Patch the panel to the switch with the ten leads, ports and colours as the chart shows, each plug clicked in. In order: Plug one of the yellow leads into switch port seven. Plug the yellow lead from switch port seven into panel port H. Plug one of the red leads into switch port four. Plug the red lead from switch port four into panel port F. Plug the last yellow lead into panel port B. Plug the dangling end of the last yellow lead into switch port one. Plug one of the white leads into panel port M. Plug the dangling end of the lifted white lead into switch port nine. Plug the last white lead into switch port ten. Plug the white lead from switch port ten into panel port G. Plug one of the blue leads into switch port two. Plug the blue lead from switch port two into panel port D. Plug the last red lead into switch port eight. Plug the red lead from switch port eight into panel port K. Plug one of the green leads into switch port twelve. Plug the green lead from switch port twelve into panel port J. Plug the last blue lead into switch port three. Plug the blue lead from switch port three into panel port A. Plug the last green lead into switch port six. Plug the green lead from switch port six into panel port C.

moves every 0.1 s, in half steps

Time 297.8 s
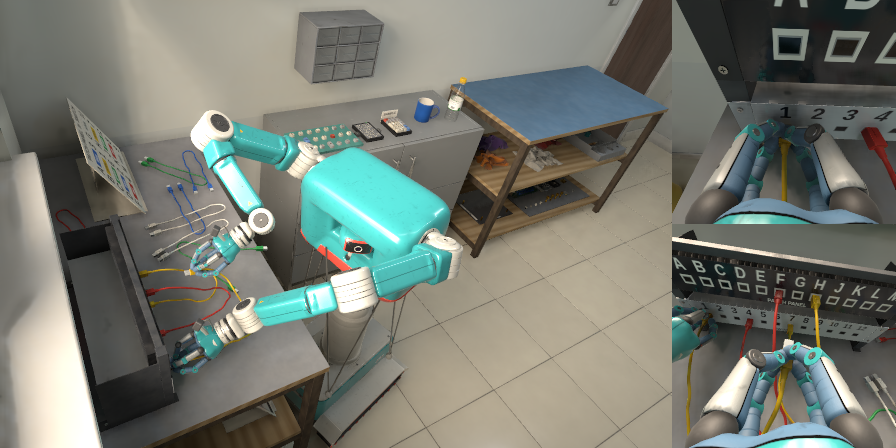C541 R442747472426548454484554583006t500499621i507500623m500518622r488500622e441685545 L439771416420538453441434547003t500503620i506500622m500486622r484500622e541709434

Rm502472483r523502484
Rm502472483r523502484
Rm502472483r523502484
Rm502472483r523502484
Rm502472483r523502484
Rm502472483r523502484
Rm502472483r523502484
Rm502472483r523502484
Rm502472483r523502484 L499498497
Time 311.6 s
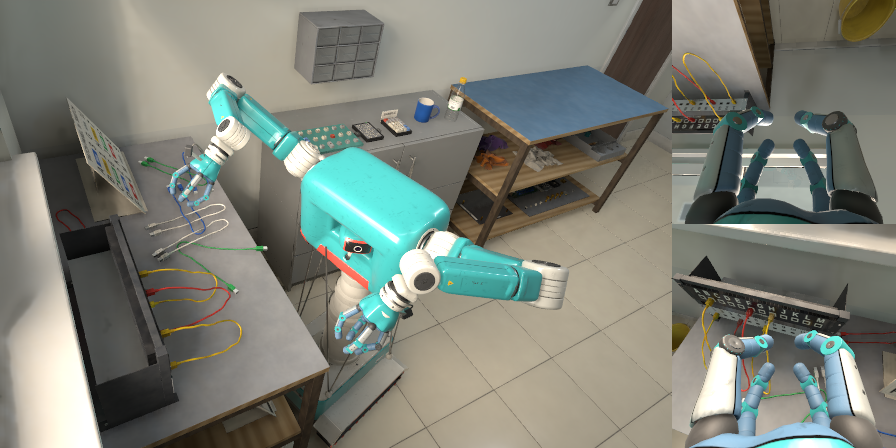C541 R429710502447564445481554582036t500475623i525500623m500525623r475500623e442683602 L537710397449582475583540461036t500525623i525500623m500475623r475500623e636676421

B497500465
R502496505 L500496504 B497499457
B497497464
B499496480
hold
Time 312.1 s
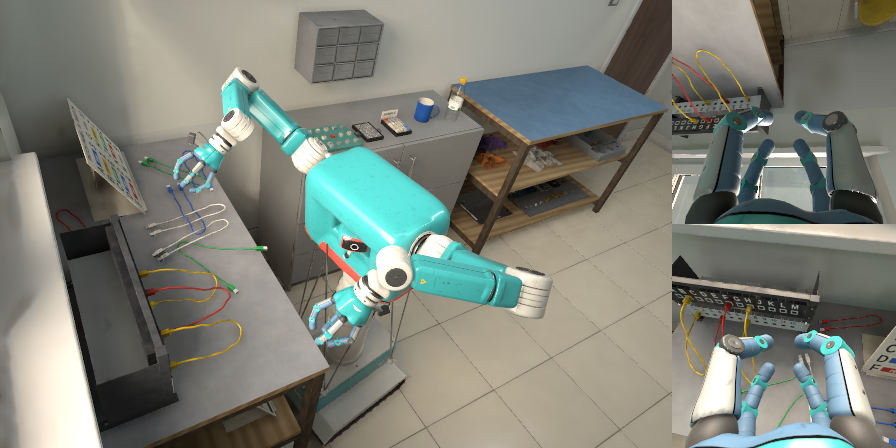C541 R428710517441564451490554583036t500475623i525500623m500525623r475500623e451683615 L523710401446582480579540453036t500525623i525500623m500475623r475500623e624676414

R503496499 L504496500
hold
hold
hold
R495512502500498500500 L495498511 B500500500
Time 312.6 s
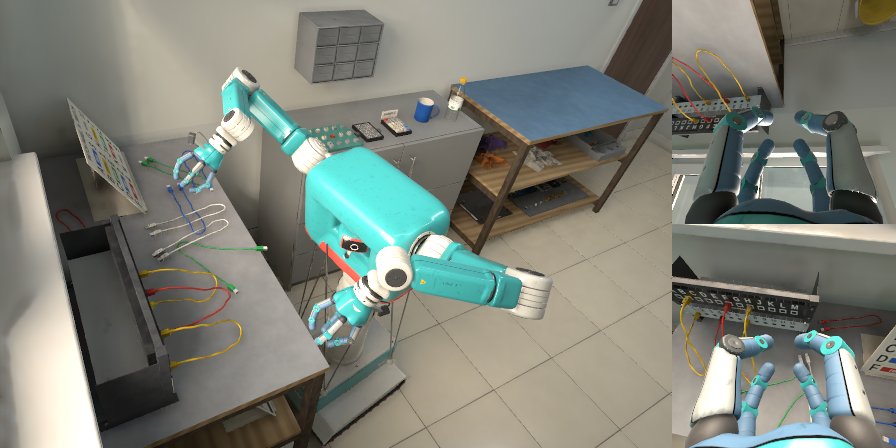C541 R428710517441564451490554583036t500475623i525500623m500525623r475500623e451683615 L523710401446582480579540453036t500525623i525500623m500475623r475500623e624676414

R485532504500496500500 L491498518
R468564506503492499500 L491498513
R455590509504490497500 L497498505
R448604510504488497500 L502498501502500501500
R445612511502486496500
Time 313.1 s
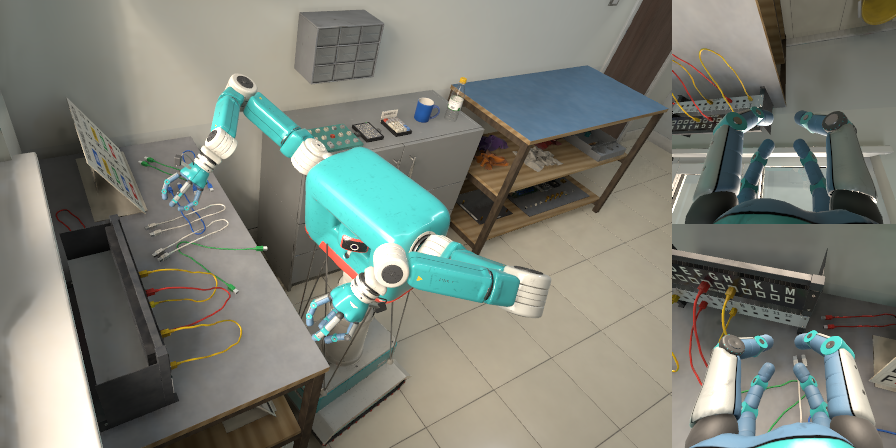C541 R417733518447567448484552584036t500475623i525500623m500525623r475500623e450690618 L522710403446582481578541453036t500525623i525500623m500475623r475500623e623675414

R448612510501486498500
R451608509503488499500
R462604508503490499500e484522488
R474594507500492500500
R487584504500496500500
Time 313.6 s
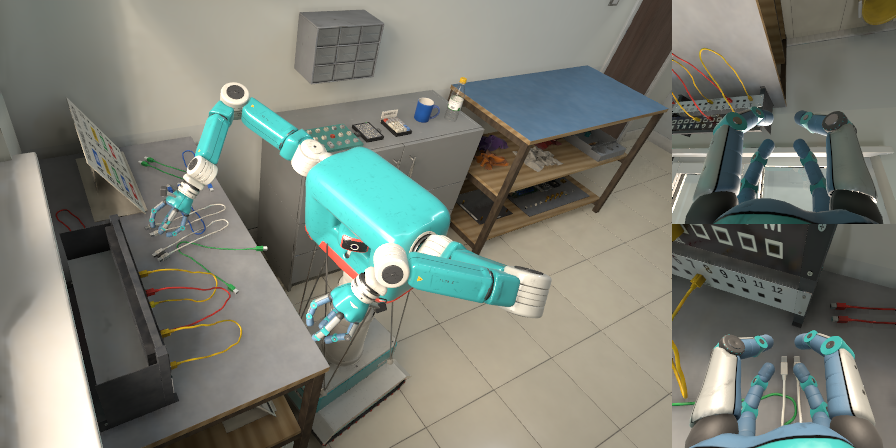C541 R406762520453568444476552582036t500475623i525500623m500525623r475500623e446698617 L522710403446582481578541453036t500525623i525500623m500475623r475500623e623675414

R495576502
R500554500
R500534500
R502514501
R502502501
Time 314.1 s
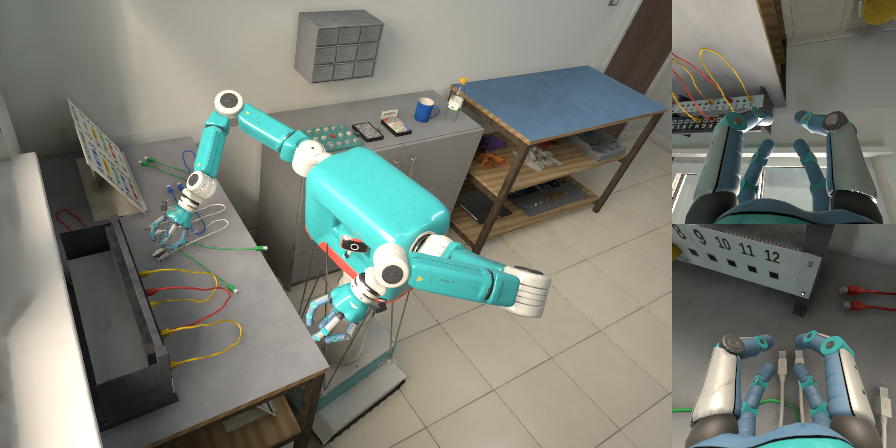C541 R406773520453568444476552582036t500475623i525500623m500525623r475500623e443703614 L522710403446582481578541453036t500525623i525500623m500475623r475500623e623675414

hold
hold
hold
hold
hold
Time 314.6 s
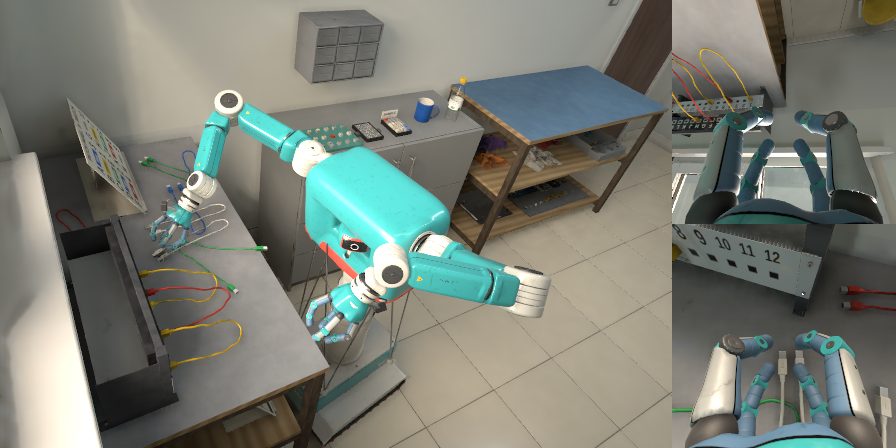C541 R406773520453568444476552582036t500475623i525500623m500525623r475500623e443703614 L522710403446582481578541453036t500525623i525500623m500475623r475500623e623675414

R500502500500508500500
R500506500500516500500
R501512498500528500500
R500516496500540500500
R500520496499544502500
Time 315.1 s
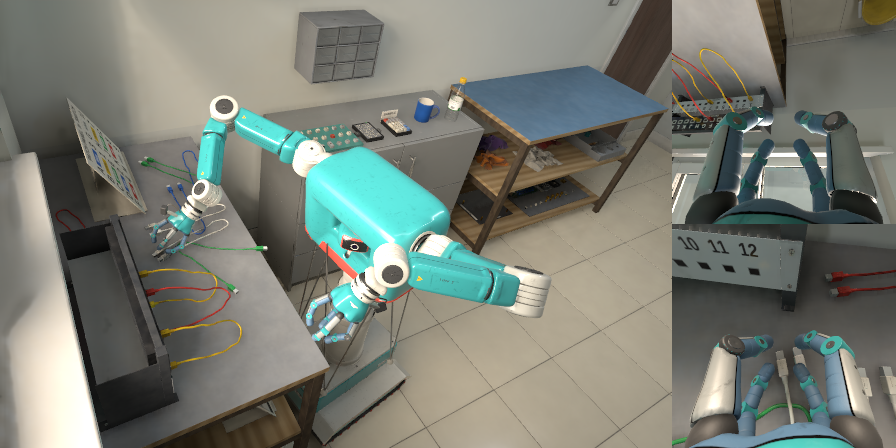C541 R405777520441568457497552586036t500475623i525500623m500525623r475500623e440706609 L522710403446582481578541453036t500525623i525500623m500475623r475500623e623675414

R500520496499542502500
R499520497498534499500
R499520497500526500500
R500522500500514500500
R502520501500502500500
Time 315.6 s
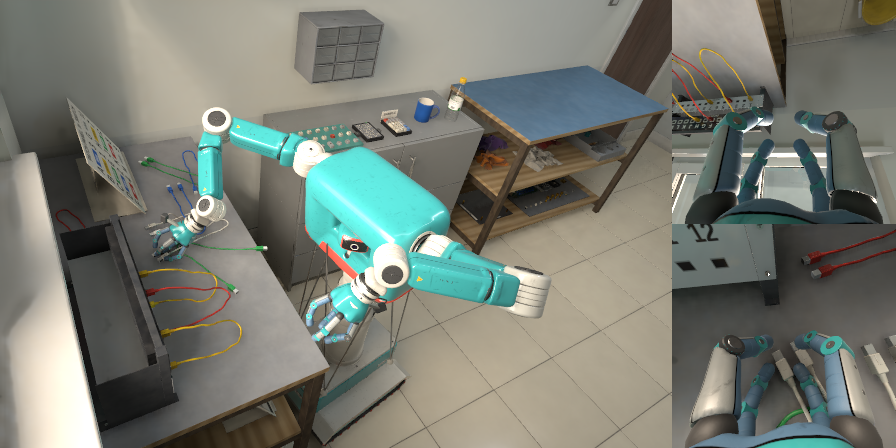C541 R405783519433568472518552584035t500475623i525500623m500524623r475500623e435712599 L522710403446582481578541453036t500525623i525500623m500475623r475500623e623675414

R503514504500482500500
R504504504500464500500
R505498507500454500500
R507498508500452500500
R505498507500456500500
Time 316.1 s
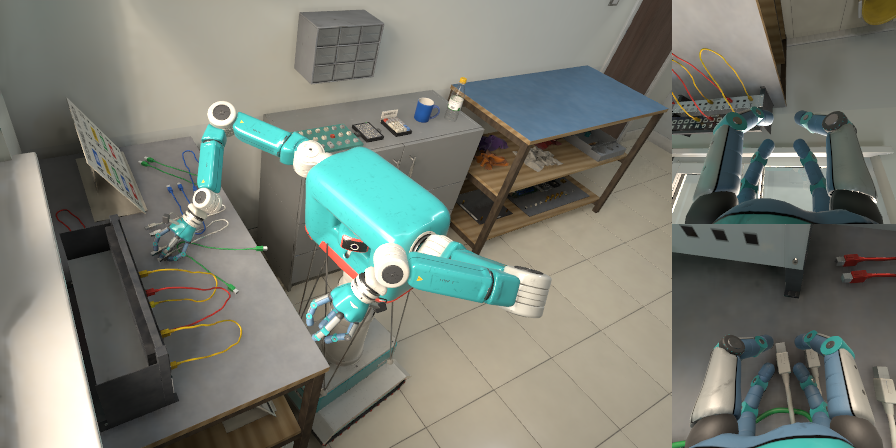C541 R406785520446568450488552585036t500475623i525500623m500524623r475500623e438711608 L522710403446582481578541453036t500525623i525500623m500475623r475500623e623675414

R502496505500464500500
R503496504500480500500
Rt500503500i496500500m500496500r504500500
R502498501500498500500t500504500i495500500r505500500
R500500500t500504500i495500500m500495500r505500500
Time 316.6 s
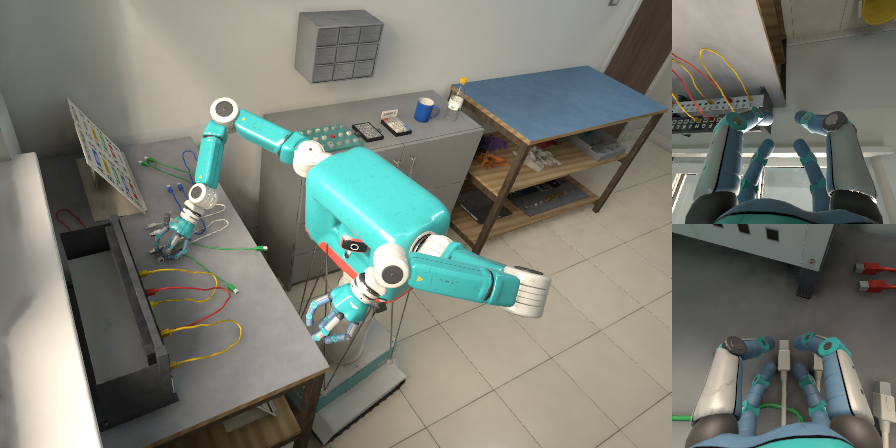C541 R407785520454568444476552582030t500478623i522500623m500521623r479500623e440709611 L522710403446582481578541453036t500525623i525500623m500475623r475500623e623675414

Rt500504500i495500500m500495500r505500500
Rt500504500i495500500m500495500r505500500
Rt500504500i495500500m500495500r505500500
Rt500504500i494500500m500499500r501500500
Rt500504501i494500500m500501500
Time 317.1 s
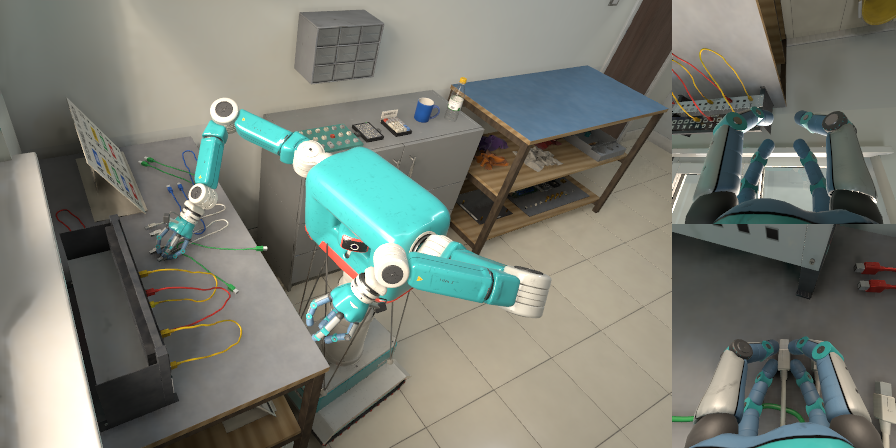C541 R407785520453568444476552582020t500484623i515500624m500518624r482500624e440709611 L522710403446582481578541453036t500525623i525500623m500475623r475500623e623675414

Rt500504500i494500499r500500499
Rt500505500i494500499
Rt500505500i494500500
Rt500505500
Rt500505500i495500500
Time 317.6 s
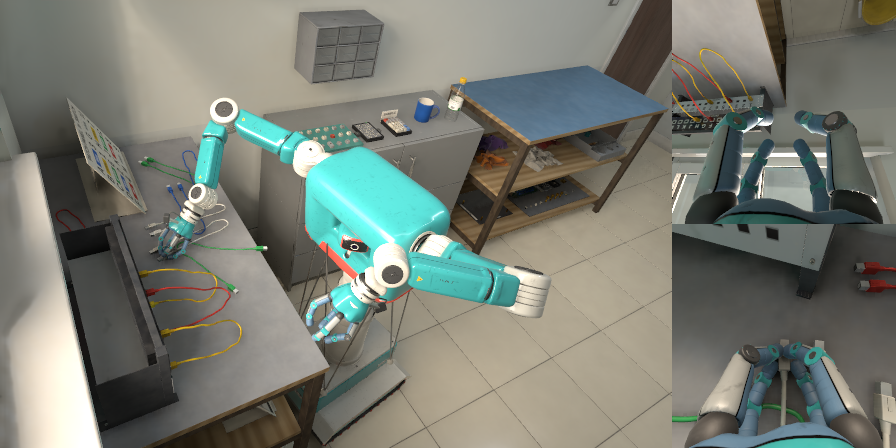C541 R407785520453568444476552582015t500491623i508500624m500519624r482500623e440709611 L522710403446582481578541453036t500525623i525500623m500475623r475500623e623675414

Rt500505500i495500500
Rt500506500
Rt500503498i494500497m500495498r504500498
Rt500504496i493500495m500493497r506500497
Rt500506496i491500495m500491497r508500498
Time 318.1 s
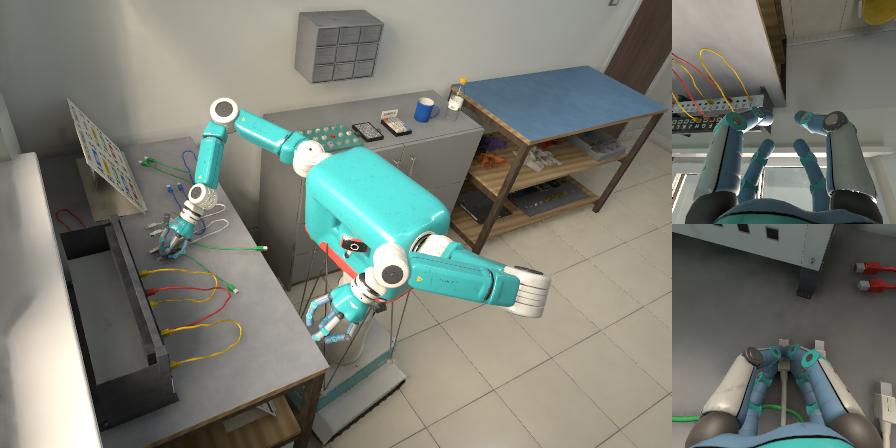C541 R407785520454568444476552582011t500493623i505500624m500517623r483500622e440709611 L522710403446582481578541453036t500525623i525500623m500475623r475500623e623675414

hold
Rt500505498i493500497m500493498
hold
hold
Ri493500496
